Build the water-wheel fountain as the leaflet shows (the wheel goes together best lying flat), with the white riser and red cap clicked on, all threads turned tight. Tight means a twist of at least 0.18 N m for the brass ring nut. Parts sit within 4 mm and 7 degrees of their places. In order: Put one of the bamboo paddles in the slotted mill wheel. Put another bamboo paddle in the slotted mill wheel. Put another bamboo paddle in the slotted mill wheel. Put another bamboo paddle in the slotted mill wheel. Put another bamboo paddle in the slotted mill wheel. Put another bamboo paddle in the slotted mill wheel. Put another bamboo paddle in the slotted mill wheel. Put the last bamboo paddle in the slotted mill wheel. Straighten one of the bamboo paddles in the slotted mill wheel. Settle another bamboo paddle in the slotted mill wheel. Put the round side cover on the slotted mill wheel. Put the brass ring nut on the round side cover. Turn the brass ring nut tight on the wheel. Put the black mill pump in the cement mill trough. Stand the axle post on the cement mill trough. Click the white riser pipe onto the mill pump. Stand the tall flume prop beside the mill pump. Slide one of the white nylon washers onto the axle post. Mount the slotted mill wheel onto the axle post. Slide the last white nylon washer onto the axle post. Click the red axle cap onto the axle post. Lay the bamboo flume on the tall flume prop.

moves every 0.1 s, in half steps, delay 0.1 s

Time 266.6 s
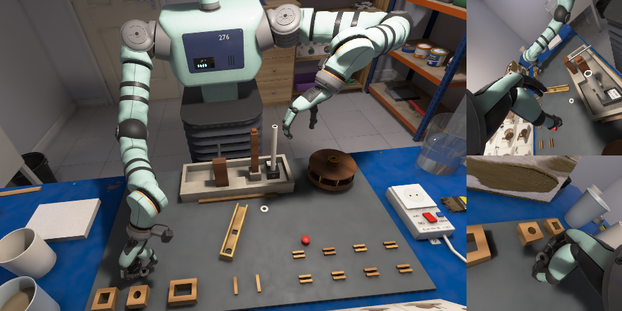C541 R432656322518598492418511444010t515523590i515554592m505537557e413608408 L535594381500600500592500540056t513495605i518426605m504427605e606556441

R499484502
hold
hold
hold
B493496500
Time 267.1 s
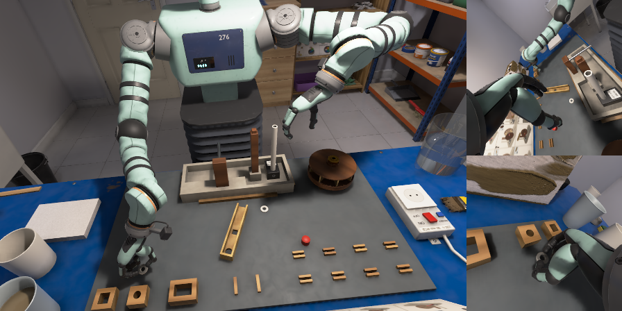C541 R432653322518598492418511444010t515523590i515554592m505537557e413608408 L535594381500600500592500540056t513495605i518426605m504427605e606556441

B482489500
B471483500
B461477500
B453473500
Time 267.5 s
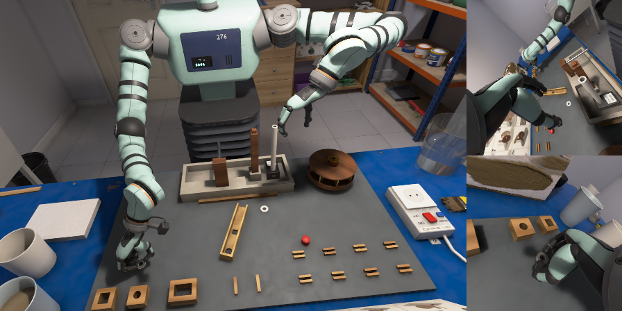C541 R428654328518598493418511444010t515523590i515554592m505537557e407609415 L531594387500600501592500540056t513495605i518426605m504427605e602556448

B449471500
B449470500
B453472501
B459476501
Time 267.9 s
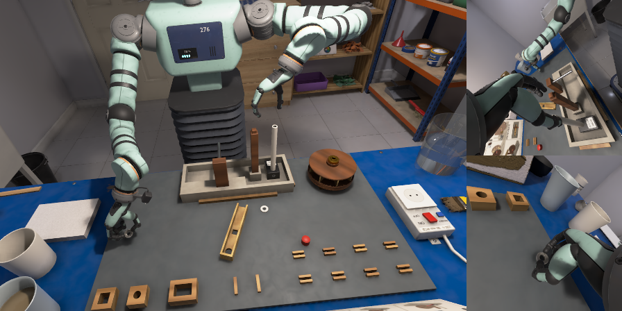C541 R413653350518598492418510444010t515523590i515554592m505537557e394608436 L515593409500600500592500540056t513495605i518426605m504427605e587556469

B468481500
B479488500
hold
hold
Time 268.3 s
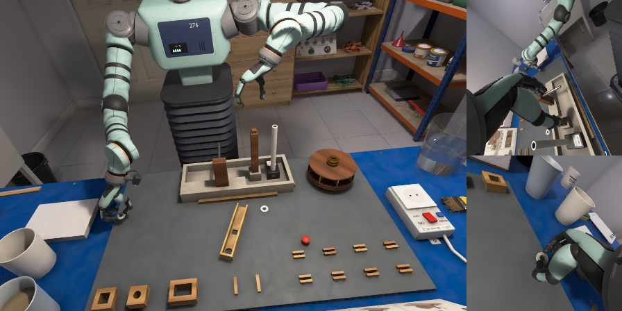C541 R403653364518598492418511443010t515523590i515554592m505537557e385608449 L505593423500600500592500540056t513495605i518426605m504427605e578557482

hold
hold
hold
hold
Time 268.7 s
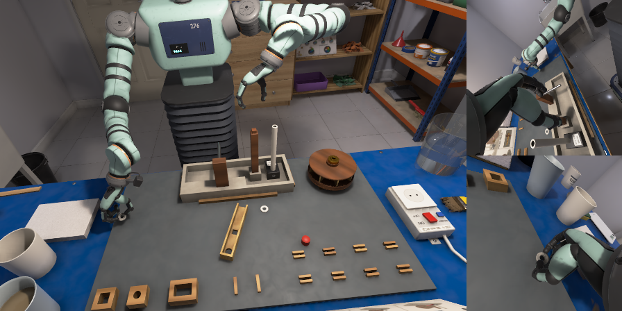C541 R404654363518598493418511444010t515523590i515554592m505537557e384608449 L507594421500600500592500540056t513495605i518426605m504427605e578556483

hold
hold
hold
R505494512500492503500
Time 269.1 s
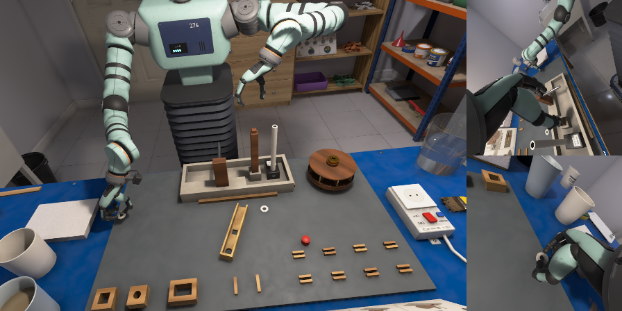C541 R404653364518598492418511444010t515523590i515554592m505537557e384608449 L506594423500600500592500540056t513495605i518426605m504427605e578556483

R513488529502480507500
R526482550504466514500
R538478567505452519500
R545476574505444525500
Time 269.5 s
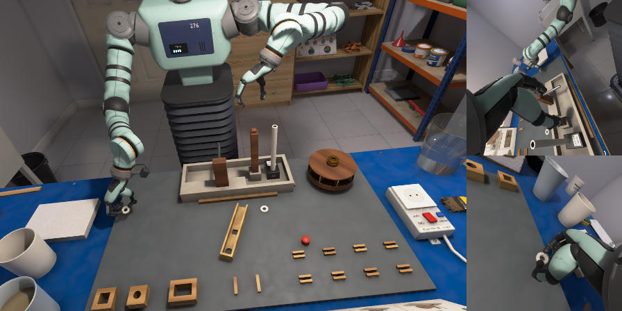C541 R407651369513599496427507432010t515523590i515554592m505537557e382612453 L506594422500600500592500540056t513495605i518426605m504427605e578556483

R550476578506440528500e477520528
R556476577503438528500t499502499i501496498e479514522
R560476575499440533500t499503499m500500499e486510517
R565476572494440536500
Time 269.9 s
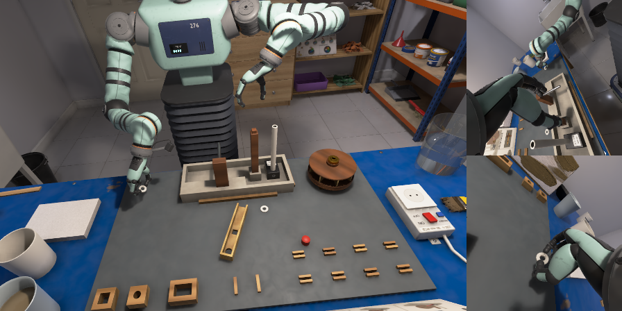C541 R418646386493600499463497407009t515523590i515554592m505537557e377618461 L506594422500600500592500540056t513495605i518426605m504427605e578556483

R571476569491440536500
R573476565487440538500
R574474561481440539500e502486481
R574476561481440539500e506480474
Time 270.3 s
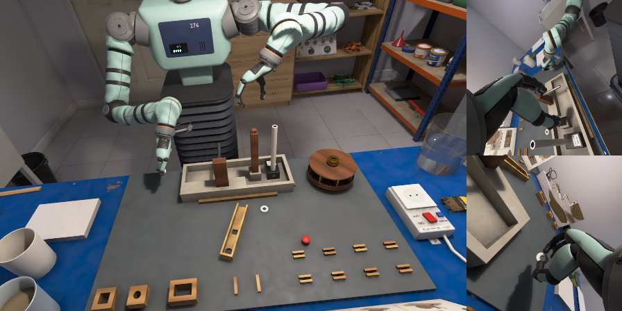C541 R430642399471595486504486401009t514523591i515554591m505537556e377619462 L506594423500600500592500540056t513495605i518426605m504427605e578556483

R573478563481440539500e513480472
R573476563481440539500e518476468
R571476561482442537500e525472464
R571478561481442539500e530468460
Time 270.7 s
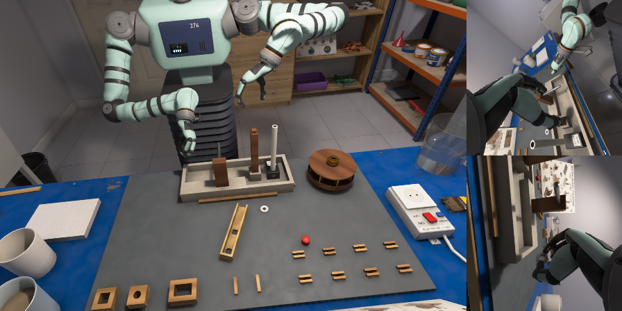C541 R449636413458577451558481420009t514523591i515554591m505537556e380614456 L506594422500600500592500540056t513495605i518426605m504427605e578556483

R568478559481440539500e534462458
R563480549482440534500e531452453
R557482534480444528500e528440448
R548486511479446519500e516424443
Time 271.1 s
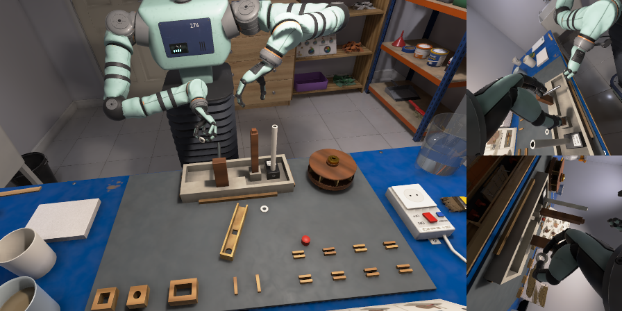C541 R464631425467556424590493456010t514523591i515554591m505537556e386607448 L507594423500600500592500540056t513495605i518426605m504427605e578556483

R539492491480448512500e505412444
R532496477482450506500e499408450
R527496470485454503500e497414459
R519494471490470502500e499440476
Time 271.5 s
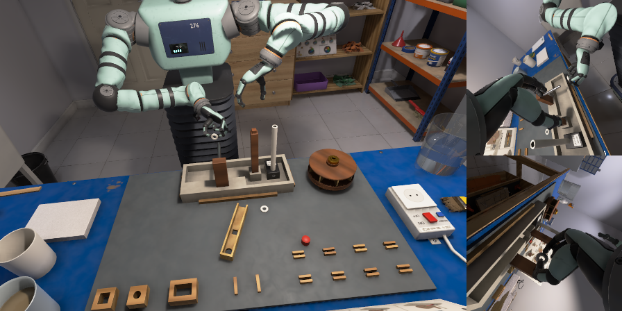C541 R475629423495540409600500494009t514523591i515554591m505537556e389590436 L506594422500600500592500540056t513495605i518426605m504427605e578556483

R509494474494486501500e500466487
R502496481
R499496492t501502500i500497499
R498496496
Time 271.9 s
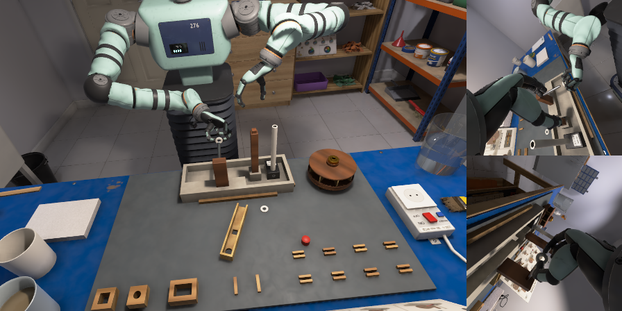C541 R478629418508535407600501508009t514523591i515554591m505537556e388581433 L506594423500600500592500540056t513495605i518426605m504427605e578556483

Rm500500501
Rt500503499
hold
hold
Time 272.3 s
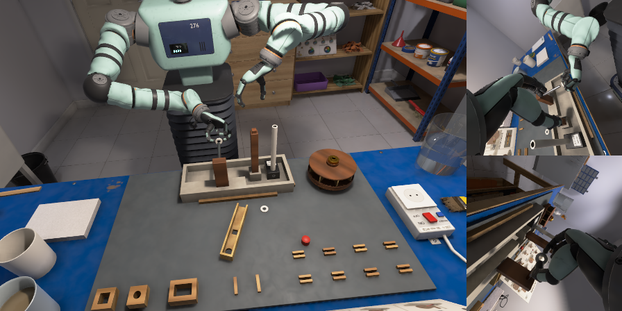C541 R478629417508535407600501508010t514523591i515554591m505537557e388581433 L506594422500600500592500540056t513495605i518426605m504427605e578556483

R498496493506502499500
R499494489510504500500
R499494489510502500500
R499496489506502499500
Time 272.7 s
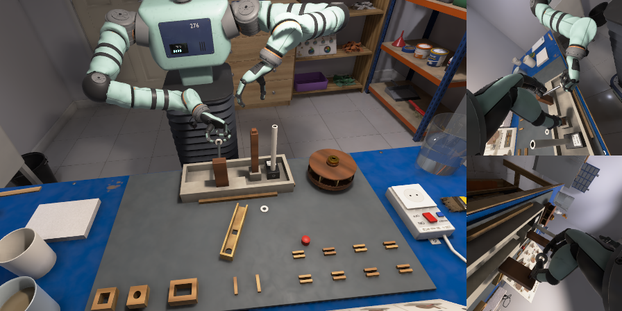C541 R478629416506539408600501507010t514523591i515554591m505537557e388580432 L506594422500600500592500540056t513495605i518426605m504427605e578556483

R499496492503502500500
R498496496
R498496496
hold
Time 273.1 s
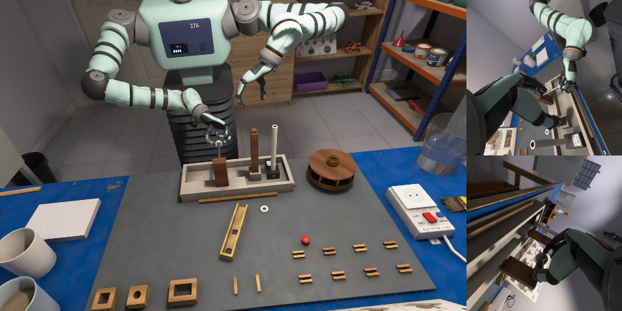C541 R478629414505542409600500506010t514523591i515554591m505537557e388578432 L506594422500600500592500540056t513495605i518426605m504427605e578556483

hold
hold
R499498494
R500498487
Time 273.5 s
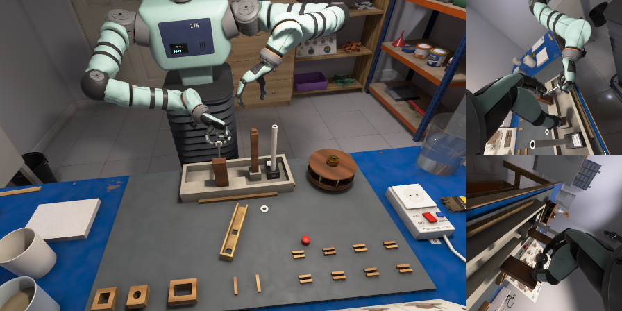C541 R478629413505542409600500506010t514523591i515554591m505537557e388578432 L506594422500600500592500540056t513495605i518426605m504427605e578556483

R499496486
R497496487
R498498493
hold
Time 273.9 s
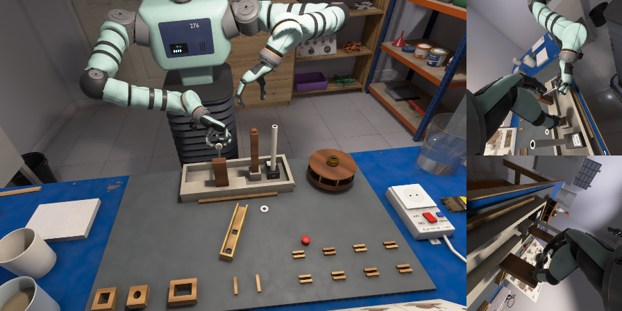C541 R478629410505542409600500506010t514523591i515554591m505537557e388577432 L506594422500600500592500540056t513495605i518426605m504427605e578556483

hold
Ri500499500
R497496503t500501500
Rt500499500i500501500
R499498504t500498500
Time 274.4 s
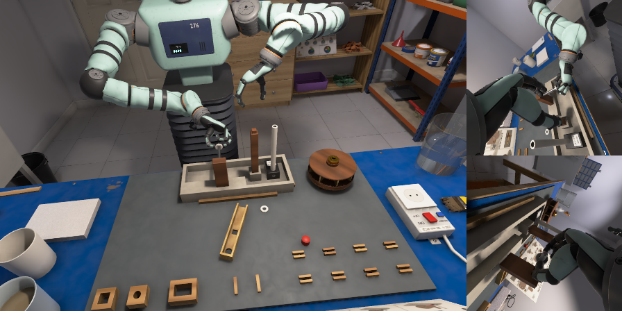C541 R478629410505542409600500506010t514523591i515554592m505537557e388577432 L506594422500600500592500540056t513495605i518426605m504427605e578556483

R498498506t500497500i500502500
R498496506t499493501i499508500m500500502e504494498
R497496513t499494500m500500504
R497496523m500500504
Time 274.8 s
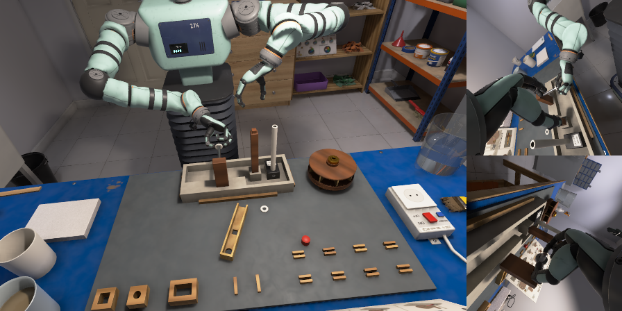C541 R478629410505541409600500506015t514519592i514557592m505537557e388577432 L506594422500600500592500540056t513495605i518426605m504427605e578556483

R495496537t500499499m500500503
R495496547
R496496543m500500501
R496498530e505508504
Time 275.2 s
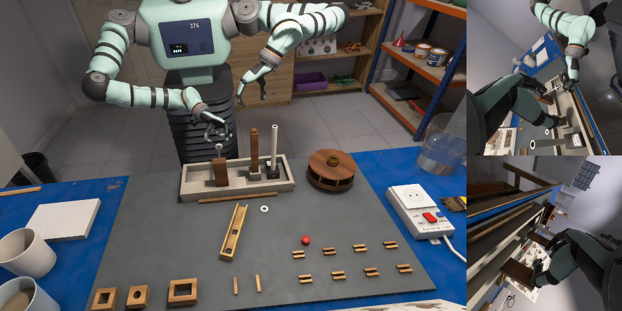C541 R478628417505542409600500506021t513516591i514562591m505537562e388580433 L506594422500600500592500540056t513495605i518426605m504427605e578556483

R497498516
hold
hold
hold
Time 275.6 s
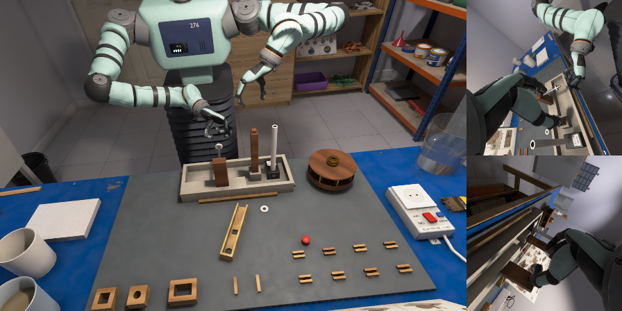C541 R477628422505542409600500506021t513516591i514562591m505537562e389582433 L506594423500600500592500540056t513495605i518426605m504427605e578556483

R483496496504504498500 L497496503
R464494491511508496500
R436492483520516491500
R409490475530524486500e414480507
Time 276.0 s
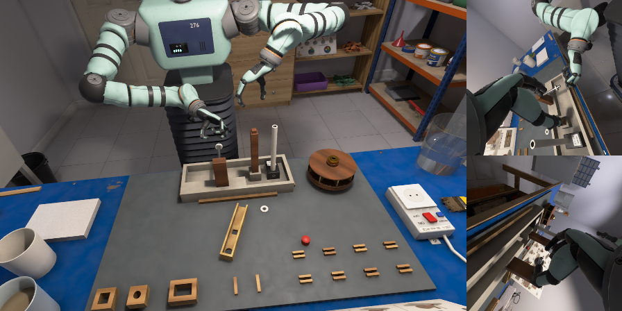C541 R472628420502547412600498501021t513516591i514562591m505537562e385581433 L507594423500600500592500540056t513495605i518426605m504427605e578556483

R393488469534528484500e399464513
R387488467537528484500e394458522
R385488467538530482500e394450532
R383488466538532482500e400444539
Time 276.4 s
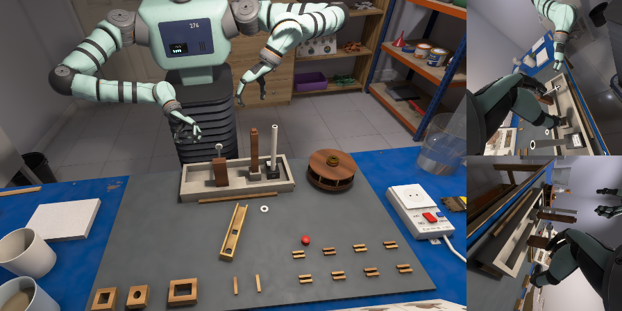C541 R448627413493569428597488479021t513516591i514562591m505537562e363575436 L506594423500600500592500540056t513495605i518426605m504427605e578556483

R384488464537530484500e407436547
R384490464538530485500
R383488463540530483500
R383490463540530483500
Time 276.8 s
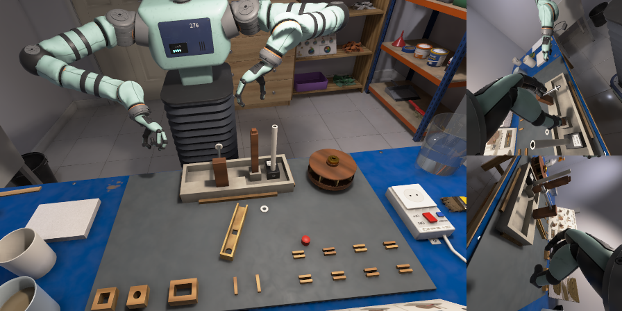C541 R423626406489588454587487453021t513516591i514562591m505537562e342561447 L506594423500600500592500540056t513495605i518426605m504427605e578556483

R383490466538530485500
R386490466538530485500
R390492467537528484500e490434525 Le498502496
R400492470533526485500
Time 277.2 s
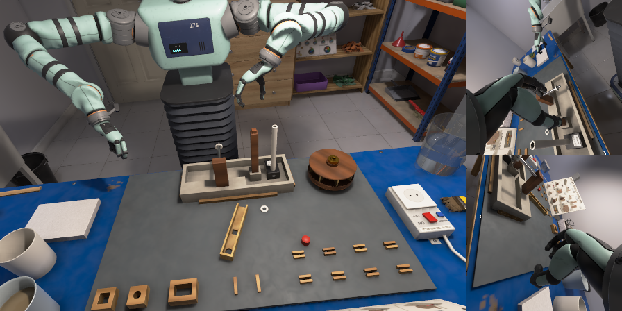C541 R397625399494598484573494432021t513516591i514562591m505537562e331547458 L506594423500600500592500540056t513495605i518426605m504427605e578556483

R427490476523520491500
R456492487515512494500
R480496496508506496500
hold
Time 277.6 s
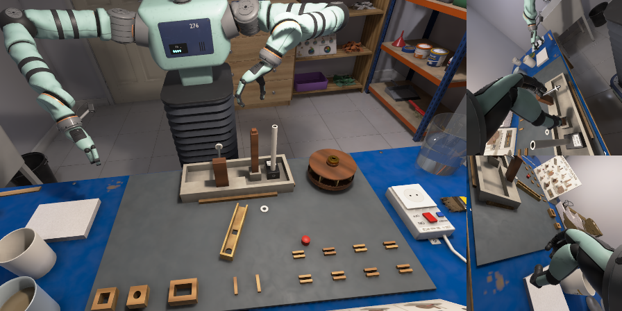C541 R383624395500600500564500423021t513516591i514562591m505537562e331539461 L506594422500600500592500540056t513495605i518426605m504427605e578556483

hold
hold
hold
hold
R502498504
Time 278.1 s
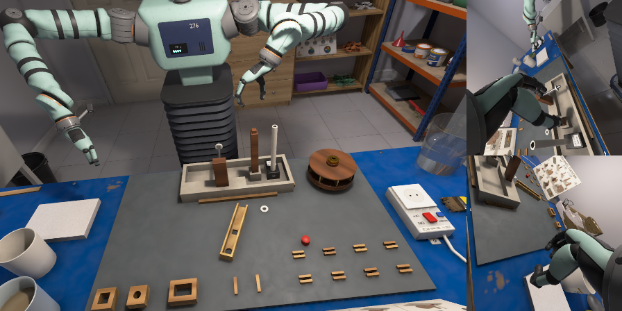C541 R383624395500600500563500423021t513516591i514562591m505537562e331539461 L506594423500600500592500540056t513495605i518426605m504427605e578556483

hold
R503496503
hold
hold
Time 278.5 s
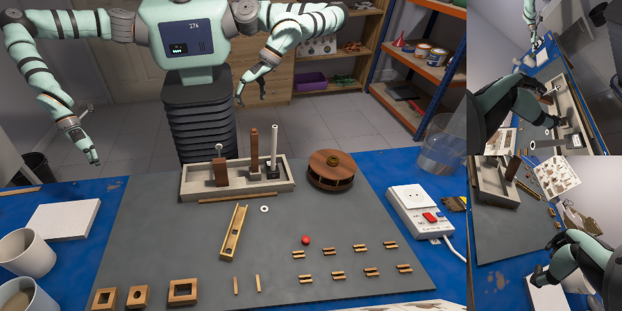C541 R383624395500600500563500423021t513516591i514562591m505537562e331539461 L506594423500600500592500540056t513495605i518426605m504427605e578556483

R500498503
B504505500
B510513500
B518523500
B525531500
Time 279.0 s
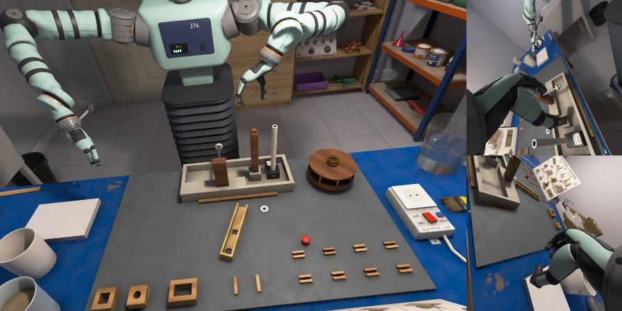C541 R385624394501600500563499423021t513516591i514562591m505537562e334539459 L507593422500600500592500540056t513495605i518426605m504427605e581556481

B530538500
B534544501
B537549501
B539550500
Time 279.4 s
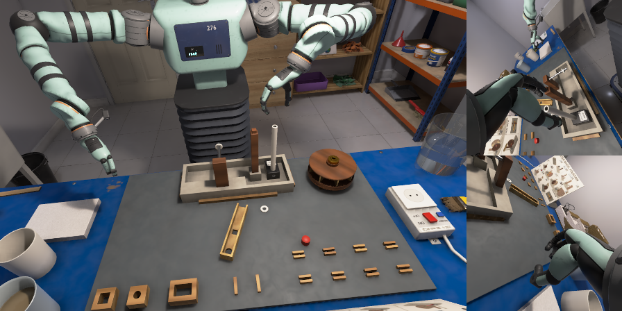C541 R403624381500600500563500423021t513516591i514562591m505537562e352539447 L526594409500600500591500540056t513495605i518426605m504427605e598556470

B539550500
B538548501
B535545501
B531539500
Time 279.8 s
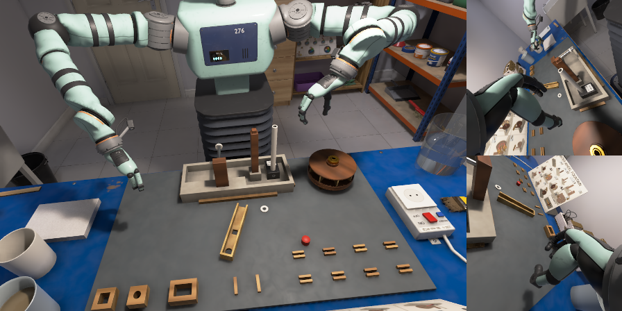C541 R424624368500600500563500423021t513516591i514562591m505537562e375539432 L547594396500600500591500540056t513495605i518426605m504427605e621556454

B525532500
B518524500
B511515500
hold
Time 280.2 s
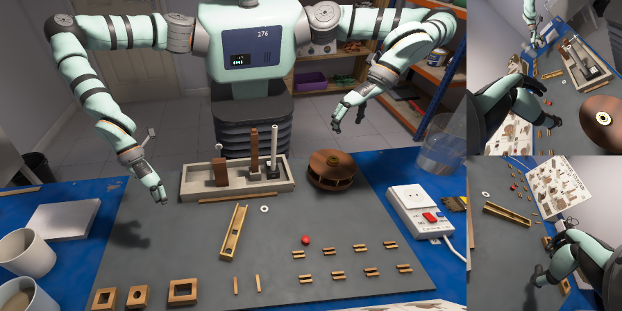C541 R443624355500600500563500423021t513516591i514562591m505537562e390539422 L566594383499600500591500540056t513495605i518426605m504427605e637556445

hold
hold
hold
hold
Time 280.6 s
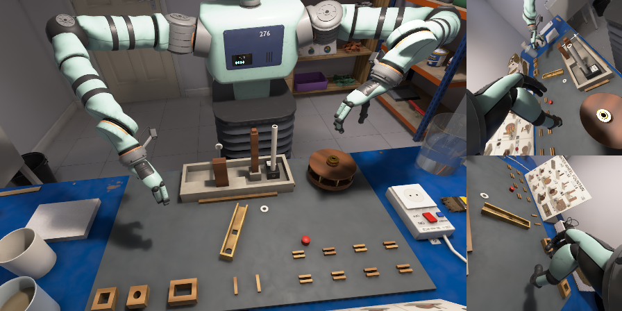C541 R443624355501600500563500423021t513516591i514562591m505537562e391539421 L566593383500600500591500540056t513495605i518426605m504427605e638556444

hold
hold
hold
hold
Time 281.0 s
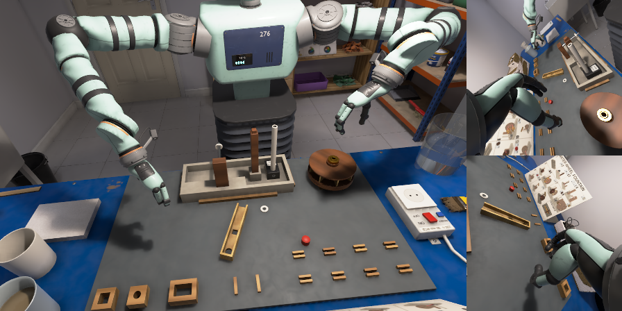C541 R444624355500600500564500423021t513516591i514562591m505537562e391539421 L567594383500600500591500541056t513495605i518426605m504427605e638556443

hold
L500506500505494497500t500504500i500496501m500495500
L498516499509486492500t500505500
L497532495518474484500i500497500
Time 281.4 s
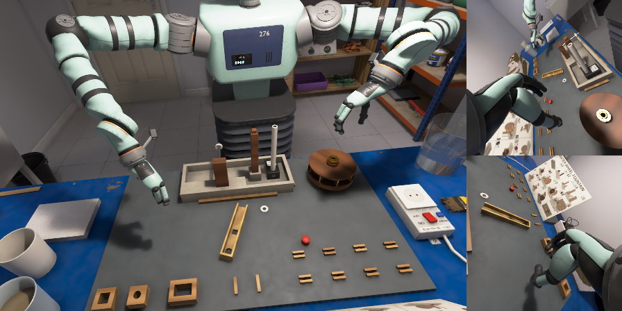C541 R443624355500600500563500423021t513516591i514562591m505537562e391539421 L566594383501600502591498542058t512496605i518425605m504426605e638556443

L494548492529464477500
L490562490535452470500
L492572488539444465500
L493576486542442465500
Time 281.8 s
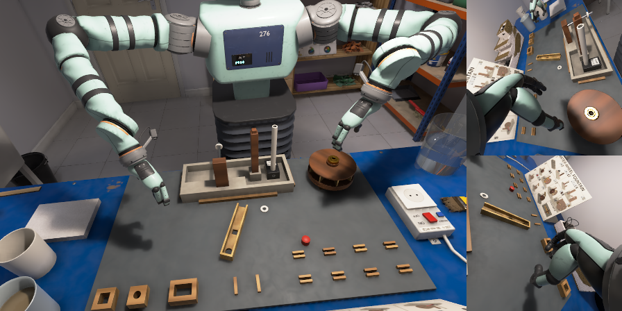C541 R443624355500600500563500423021t513516591i514562591m505537562e391539421 L565605382514596525574473562066t512500605i518422605m504422605e632557433

L493578486543442463500
L495580488542446465500
L498580490542452468500
L499574494540468473500
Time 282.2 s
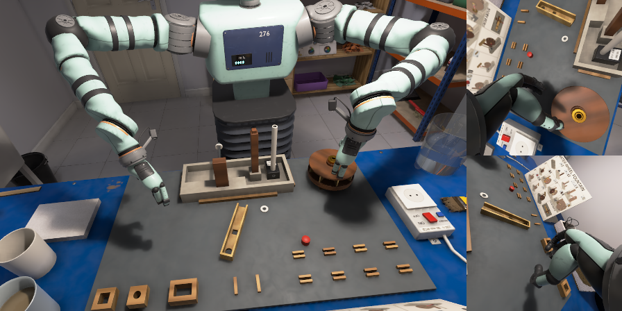C541 R443624355500600500563500423021t513516591i514562591m505537562e391539421 L564623379519576562532436570066t512500605i518422605m504422605e619560417

L498568499538484482500
L499566502539494488500
L500564503536500491500
L500550503528500494500
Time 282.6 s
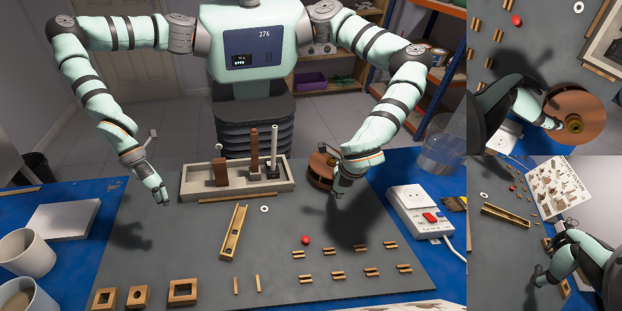C541 R443624355500600500563500423021t513516591i514562591m505537562e391539421 L564638379517549585510413548066t512500605i518422605m504422605e603569407

L500534503518500497500
L502516504510502498500
L502504504
hold
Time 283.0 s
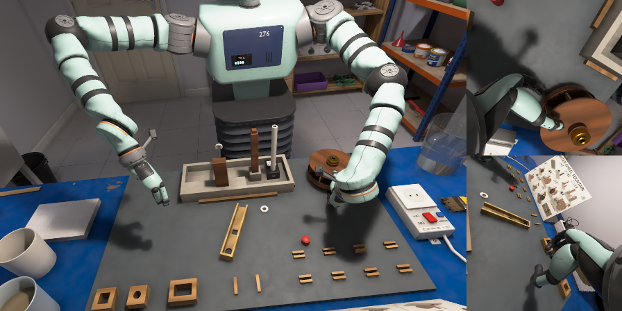C541 R443624355500600500563500423021t513516591i514562591m505537562e391539421 L564646379519534592507406533066t512500605i518422605m504422605e591577404

hold
hold
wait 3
L503496503
hold
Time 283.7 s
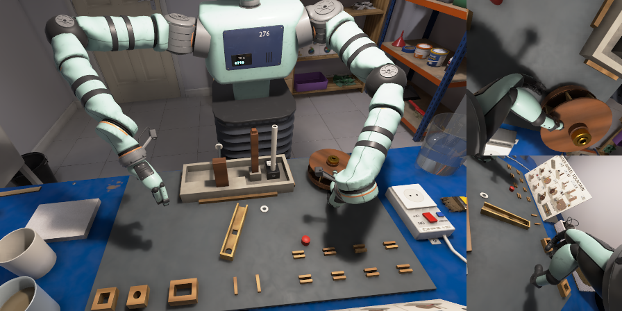C541 R443624355500600500564500423021t513516591i514562591m505537562e391539421 L564646379519534592507406533066t512500605i518422605m504422605e591577404

hold
hold
L506500515
L508502528
L509502530
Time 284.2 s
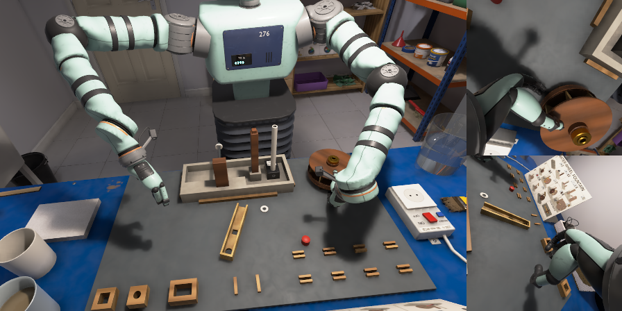C541 R443624355500600500564500423021t513516591i514562591m505537562e391539421 L564647380519534592507406533066t512500605i518422605m504422605e593577405

L508500528500498500500
L506500518
Lm500499500
L500498503500500500500
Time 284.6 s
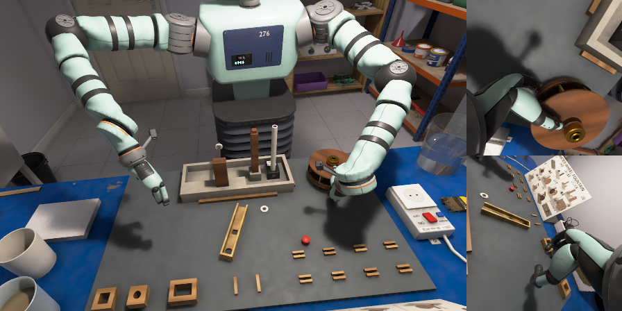C541 R443624355500600500563500423021t513516591i514562591m505537562e391539421 L566647385519535592507406534065t512500605i518422605m504423605e598576407

Lm500498500
hold
Lt500499500i500503500m500502500
Lt500497500i500505500m500505500
L500498503500500503500i500505500
Lt500497500i500505500m500505500
L500496503500500500500t500497500i500505500m500505500
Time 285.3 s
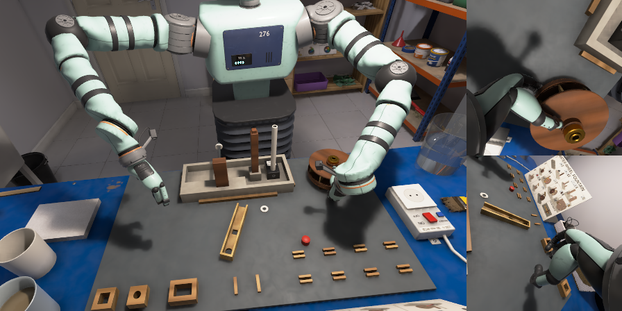C541 R443624355500600500564500423021t513516591i514562591m505537562e391539421 L566647385519535592507406534059t513498605i518426605m504427606e598576407

Li500501500m500505500
Lt500497500m500500499
hold
L503496503t500497500m500499500
Lt500497499
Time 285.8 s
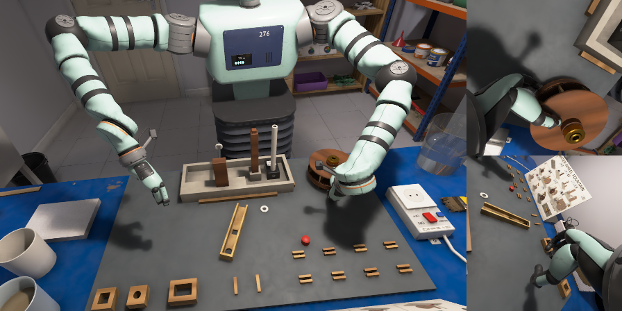C541 R443624355500600500563500423021t513516591i514562591m505537562e391539421 L566647385519535592507406534054t513494605i518427605m504428605e598576407

hold
L500498503t500501500
L500496503t500492500i499507500m500504499
L500484503t501480498i499515499m500508499
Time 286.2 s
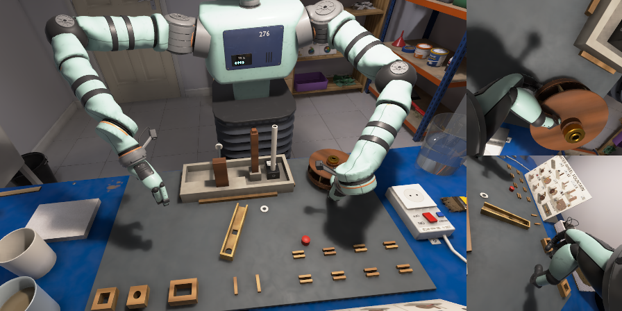C541 R443624355500600500563500423021t513516591i514562591m505537562e391539421 L566647385519535592507406534053t513493604i518427605m504427606e598576407

L502468501t502468493i499522497m500511498
L503458503t502468492i500522497m500512498
L502452504t502467491i500525495m500514497
L502450501m500515497
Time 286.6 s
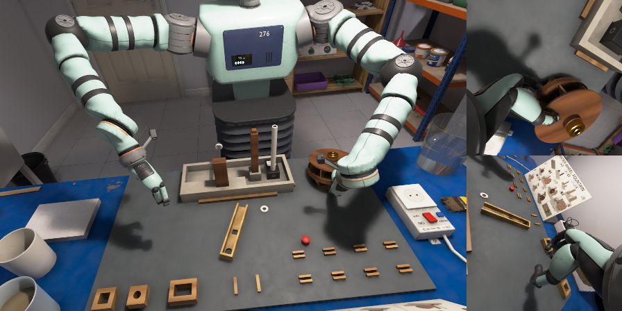C541 R443624355500600500564500423021t513516591i514562591m505537562e391539421 L566641386519535592507406534045t513487604i518430605m503429605e600573407

L500450500i499525495
L500450500
L500450503
L500454503m501513497
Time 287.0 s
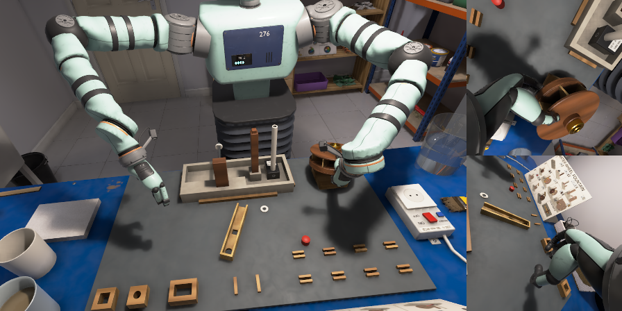C541 R443624355500600500564500423021t513516591i514562591m505537562e391539421 L566631385519535592507407535045t513488605i518431605m503431605e603565407

L502462501t502467490
L502478501
L500490503
hold
